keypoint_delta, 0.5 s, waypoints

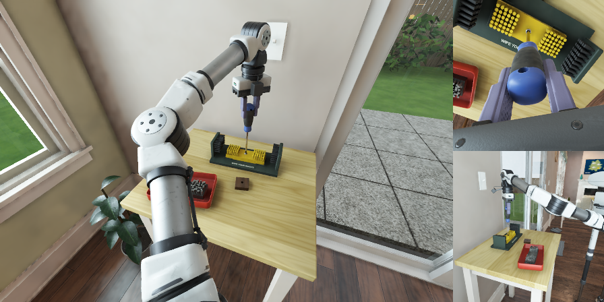R 78 289 573, 0 100 1, 93 -1 37, 32. Base. Head -14 38. Camera 503, 0 62 78, 100 0 0

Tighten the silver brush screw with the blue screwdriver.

R500496501510500499490500499 B500500500 E501500
